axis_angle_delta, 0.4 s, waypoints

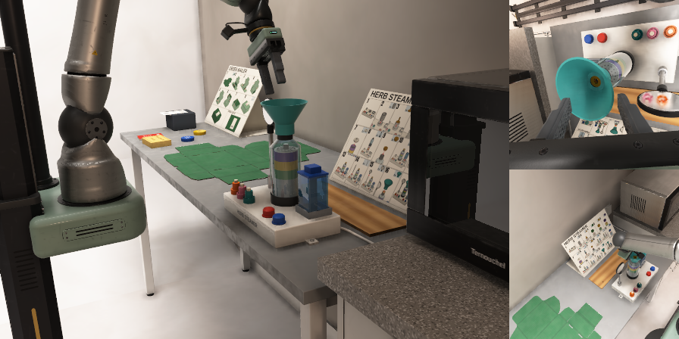R 476 -74 331, -1 -46 -89, 0 89 -46, 60. Base. Camera -117 -1217 491, 40 87 -28, 90 -43 -4

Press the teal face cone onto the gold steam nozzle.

position: -0.2 -4.2 1.7; rotation: 1.00 -0.03 0.00 10.7
base: 0.0 0.0 0.0
